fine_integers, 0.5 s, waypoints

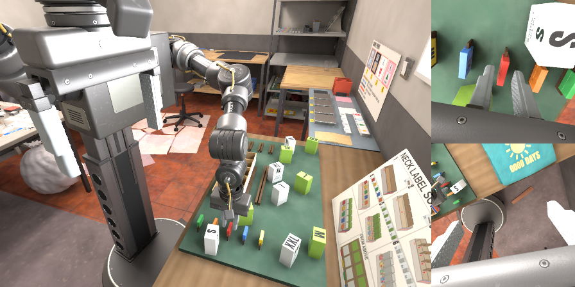R 520 -362 513, 0 0 -100, 0 -100 0, 110. L 520 -66 64, 0 0 -100, -98 -22 0, 24. Base. Camera 746 -505 648, -46 73 -51, 85 52 -1
51958,-36168,51290,-31415,4,7,11000,51957,-6577,6447,-24498,19667,88,2400,0,0,0

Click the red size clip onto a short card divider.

51946,-36144,51282,-31416,-3,-3,11000,51957,-6577,5247,-24445,19700,-20,0,14,0,1
